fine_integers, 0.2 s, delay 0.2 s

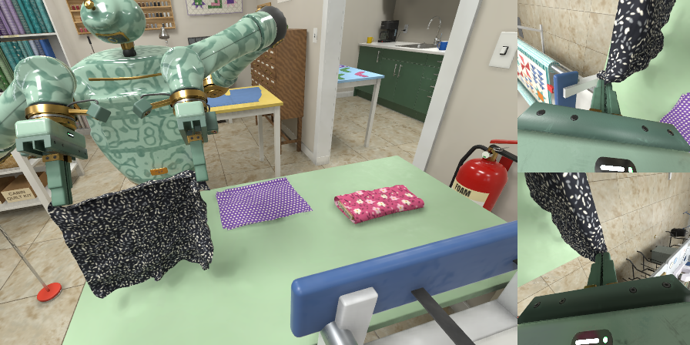R 611 -66 1100, 59 0 -81, 81 -1 59, 2. L 608 165 1098, 60 0 -80, -80 -1 -60, 2. Base. Camera 1028 181 1338, -84 18 -51, 24 97 -5
61102,-6625,109991,18693,18486,6065,154,60818,16498,109833,-18610,18460,-6122,171,0,0,0

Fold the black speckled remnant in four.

59053,-8140,104836,18900,18759,5630,324,58772,15097,104780,-18859,18699,-5847,331,1,-4,-3
